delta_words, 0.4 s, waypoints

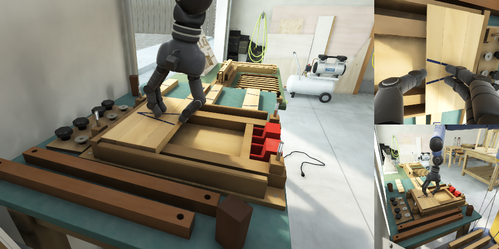R -38 227 504, -19 98 6, -93 -20 31, 40, tips 0 -34 176, 15 29 178, -15 29 178. Base. Camera 310, 0 46 89, 100 -1 0

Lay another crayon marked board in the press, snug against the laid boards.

R right 6 up 3 near 1 tipaway 0 open 15t500493500i500509500m500509500 B500500500
